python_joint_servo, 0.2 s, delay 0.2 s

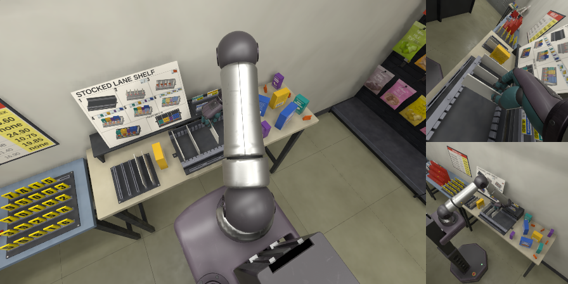R joints 24 63 -9 80 48 67 -147, 506 -137 122, 1 5 -100, 7 100 5, 0, tips 15 40 124, 24 54 125, 6 54 125, -10 42 56, -22 42 51. Torso joints 911. Base. Camera 3 120 901, 45 -24 -86, -47 -88 0
arm.servo_j([0.425, 1.107, -0.149, 1.403, 0.833, 1.164, -2.574])
arm.gripper.move(0.000)
arm.move_thumb(0.015, 0.040, 0.124)
arm.move_index(0.024, 0.054, 0.125)
arm.move_middle(0.006, 0.054, 0.125)
arm.move_ring(-0.010, 0.042, 0.056)
arm.move_little(-0.022, 0.042, 0.051)
torso.move(0.911)
base.move(0.000, 0.000, 0.000)

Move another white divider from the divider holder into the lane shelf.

arm.servo_j([0.436, 1.150, -0.141, 1.377, 0.834, 1.146, -2.589])
arm.move_thumb(0.016, 0.052, 0.119)
arm.move_index(0.022, 0.048, 0.123)
arm.move_middle(0.006, 0.049, 0.122)
arm.move_little(-0.021, 0.041, 0.051)
